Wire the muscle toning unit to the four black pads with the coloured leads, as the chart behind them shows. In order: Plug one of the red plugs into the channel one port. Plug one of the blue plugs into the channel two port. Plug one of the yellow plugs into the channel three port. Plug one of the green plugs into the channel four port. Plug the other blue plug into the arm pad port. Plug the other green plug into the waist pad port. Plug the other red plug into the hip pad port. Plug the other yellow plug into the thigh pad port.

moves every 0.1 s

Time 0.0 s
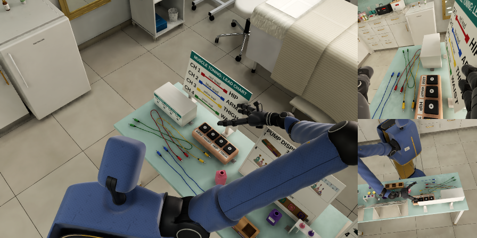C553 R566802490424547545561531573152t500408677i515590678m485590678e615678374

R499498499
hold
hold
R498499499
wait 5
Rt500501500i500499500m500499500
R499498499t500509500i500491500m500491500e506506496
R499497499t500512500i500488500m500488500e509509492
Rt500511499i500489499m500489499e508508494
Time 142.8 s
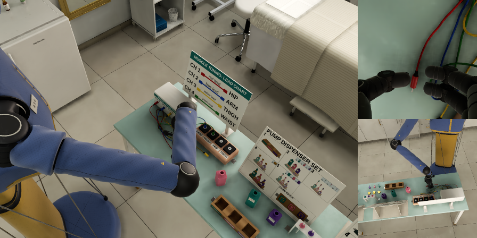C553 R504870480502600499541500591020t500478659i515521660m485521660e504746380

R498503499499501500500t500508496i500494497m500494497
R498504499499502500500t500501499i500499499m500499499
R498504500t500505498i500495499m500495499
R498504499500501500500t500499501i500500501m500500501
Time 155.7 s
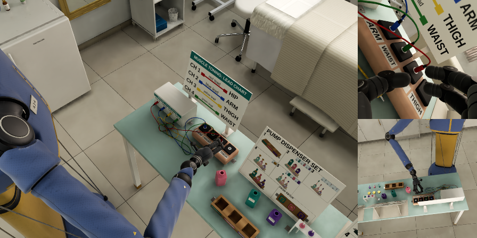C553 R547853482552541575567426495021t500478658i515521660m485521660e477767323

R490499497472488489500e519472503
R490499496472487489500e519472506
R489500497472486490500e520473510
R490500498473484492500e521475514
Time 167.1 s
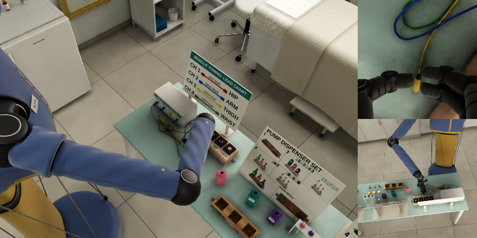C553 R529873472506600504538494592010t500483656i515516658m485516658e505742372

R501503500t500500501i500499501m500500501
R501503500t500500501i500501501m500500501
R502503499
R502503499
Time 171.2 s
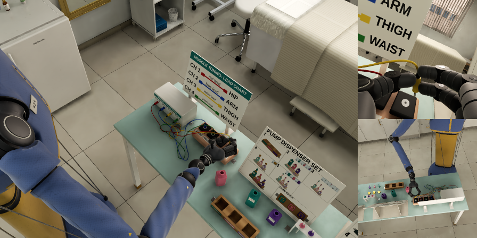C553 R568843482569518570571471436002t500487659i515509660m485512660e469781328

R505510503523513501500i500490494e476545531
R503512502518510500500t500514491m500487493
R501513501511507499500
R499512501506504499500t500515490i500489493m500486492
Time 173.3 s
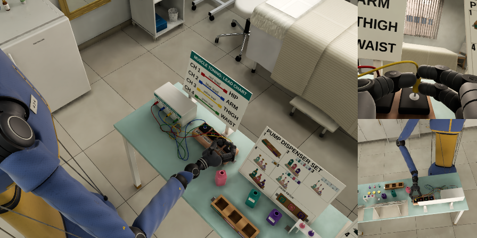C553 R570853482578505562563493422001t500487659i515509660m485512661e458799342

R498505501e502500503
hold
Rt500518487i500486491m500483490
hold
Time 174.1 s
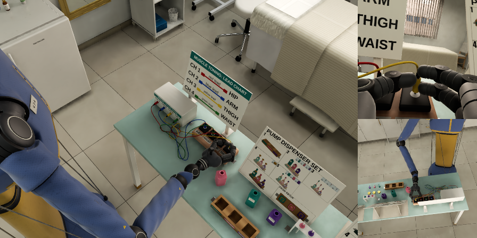C553 R570854482578505562563493422001t500487659i515509660m485512661e458799343

R498501500
R498502500
R498504500
R498505500
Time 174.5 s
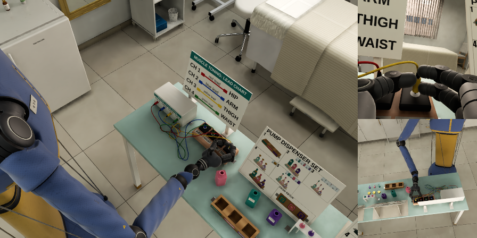C553 R570855482578504562563493422001t500487659i515509660m485512661e458800343

R498506500
R498507500
R498507500
R498507500
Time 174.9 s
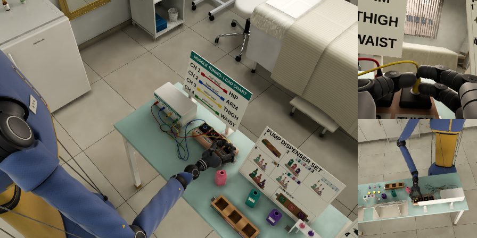C553 R570856482578505562563493422001t500487659i515509660m485512661e458800344

R498505500
hold
hold
R498502500
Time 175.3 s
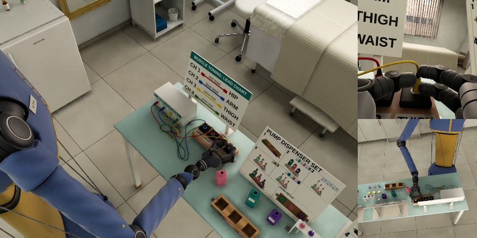C553 R570856482578504562563493422001t500487659i515509660m485512661e458800344

R497500500
R497498500
R497497500
hold
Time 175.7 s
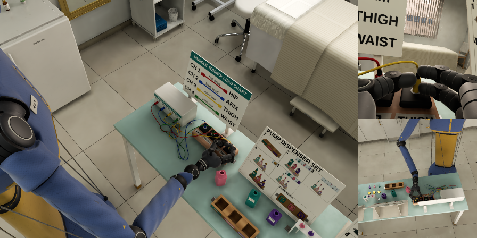C553 R570856482578505562563493422001t500487659i515509660m485512661e458800343

hold
Rt500515489i500489493m500486492
Rt500502496i500503497m500500496
R498497500t500485500i500513500m500513499
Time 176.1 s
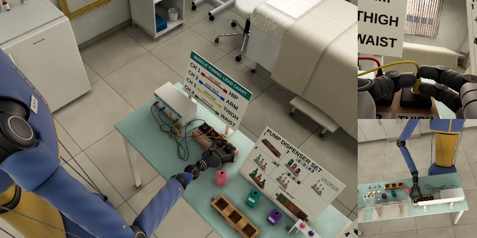C553 R569856482578505562563493422003t500487658i515511659m485514660e458800343

Rt500478502i500519501m500519500
Rt500479503i500521502m500519501
Ri500513501m500511501
Rt500491501m500504500
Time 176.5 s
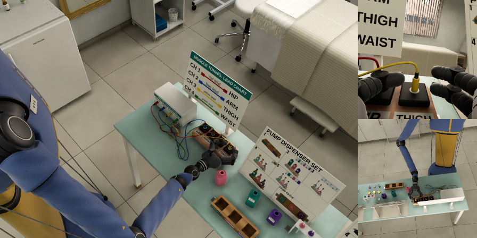C553 R569856481578505563563493422042t500467659i515532660m485533660e458800342

Rt500493501
Rt500493502
Rt500494501
R495497502t500495500
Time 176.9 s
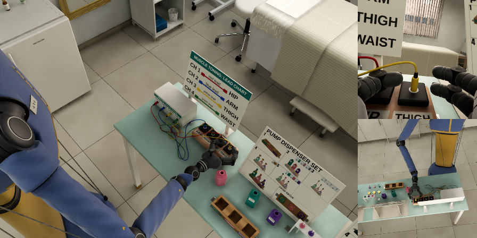C553 R569856481577505563563493423045t500465659i515533660m485533660e458799342

R490494498
R487490493498501500500
R483486488496499501500t500503500e502485476
R482481485492496503500t500504500
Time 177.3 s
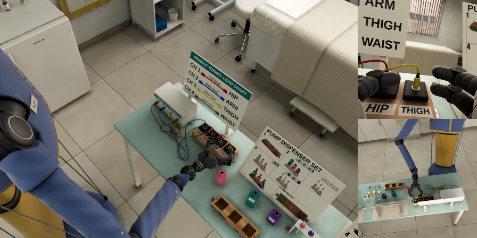C553 R563852478577509563564491424048t500462659i515533660m485533660e457797335

R481476485489494504500t500504500
R481471486487492505500
R482469486486491506500
R484467487485490506500e518448462
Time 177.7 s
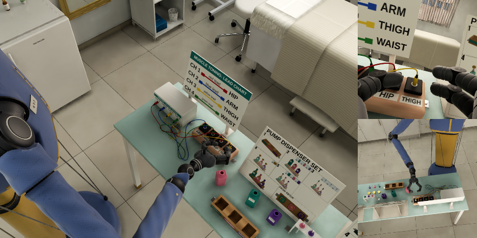C553 R556841471569527568573482434045t500465659i515533660m485533660e462781318

R485467487485489506500e518446466
R486466487485488506500e516448470
R486467487486488506500e514451475
R487468487486488506500
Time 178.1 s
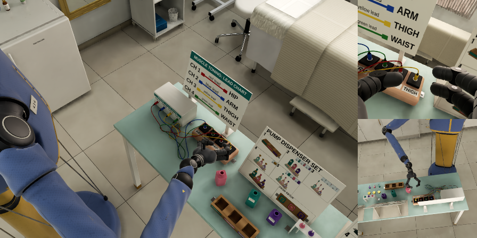C553 R550828465555545570583476450045t500465659i515533660m485533660e468760305

R488469487486487507500
R489470488486487507500
R491472489486487507500
R491476490487486507500
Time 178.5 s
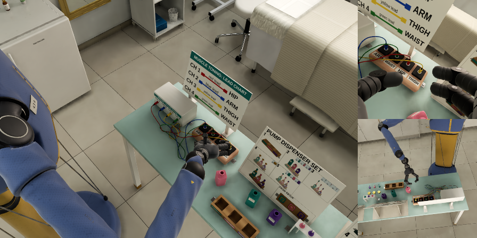C553 R545817460539562568592475471045t500465659i515533660m485533660e473744301

R492480490487486507500
R494487492488487507500
R496495495489488506500e517484514
R497500497492491505500
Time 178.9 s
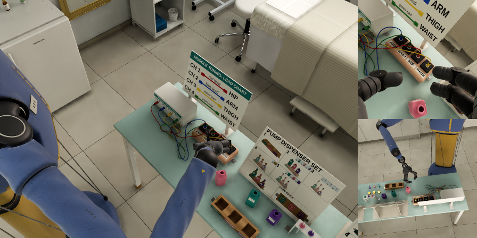C553 R543814457522575563597479491045t500465659i515533660m485533660e479736304

hold
hold
hold
hold
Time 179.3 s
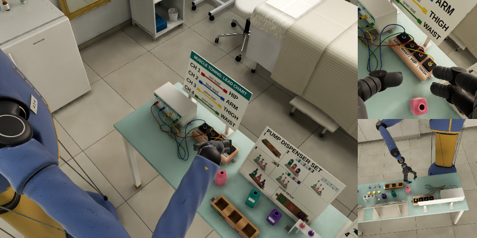C553 R542814456519576562598481493045t500465659i515533660m485533660e480735305

hold
hold
hold
hold
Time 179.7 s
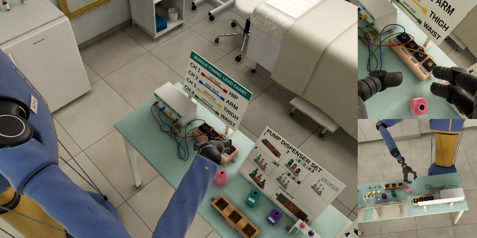C553 R543814456519576562598481493045t500465659i515533660m485533660e481735306

hold
hold
hold
hold
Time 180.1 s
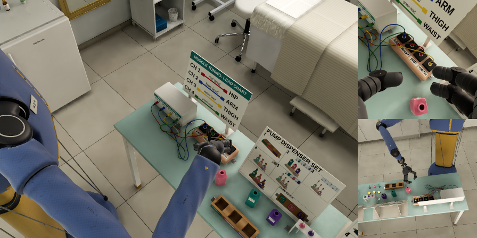C553 R543814456519576562598481493045t500465659i515533660m485533660e481735306

hold
hold
hold
hold
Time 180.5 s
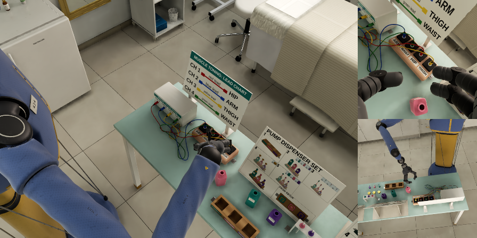C553 R543814456519576562598481493045t500465659i515533660m485533660e481735306

done
